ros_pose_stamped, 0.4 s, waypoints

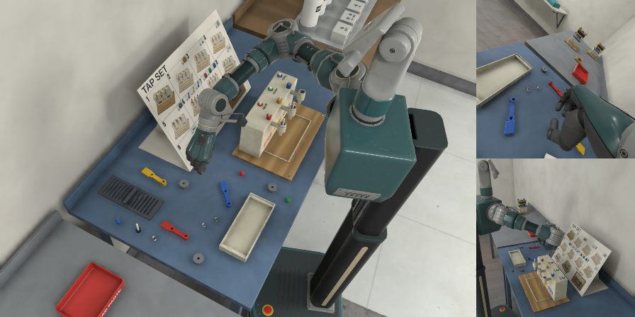R 435 -95 936, -1 0 -100, 21 98 0, 7, tips 17 31 106, 18 62 107, 7 43 75, -10 40 66, -22 39 60. Base. Camera 304 675 2042, 2 -60 -80, -99 -13 7
pose: {position: {x: 0.4353, y: -0.0948, z: 0.9364}, orientation: {x: -0.104, y: -0.995, z: 0.001, w: 0.006}}
gripper: {position: 0.0068}
thumb: {thumb_x: 0.0173, thumb_y: 0.0310, thumb_z: 0.1060}
index: {index_x: 0.0178, index_y: 0.0624, index_z: 0.1075}
middle: {middle_x: 0.0066, middle_y: 0.0433, middle_z: 0.0746}
ring: {ring_x: -0.0103, ring_y: 0.0398, ring_z: 0.0658}
little: {little_x: -0.0217, little_y: 0.0393, little_z: 0.0600}
base: {forward: 0.0000, left: 0.0000, turn_left: 0.000}

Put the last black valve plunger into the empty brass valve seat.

pose: {position: {x: 0.5342, y: 0.0105, z: 0.8980}, orientation: {x: -0.227, y: -0.974, z: 0.004, w: 0.003}}
thumb: {thumb_x: 0.0173, thumb_y: 0.0305, thumb_z: 0.1057}
index: {index_x: 0.0178, index_y: 0.0621, index_z: 0.1074}
middle: {middle_x: 0.0066, middle_y: 0.0434, middle_z: 0.0748}
ring: {ring_x: -0.0103, ring_y: 0.0399, ring_z: 0.0658}
little: {little_x: -0.0215, little_y: 0.0393, little_z: 0.0600}
base: {forward: -0.0001, left: 0.0002, turn_left: 0.000}
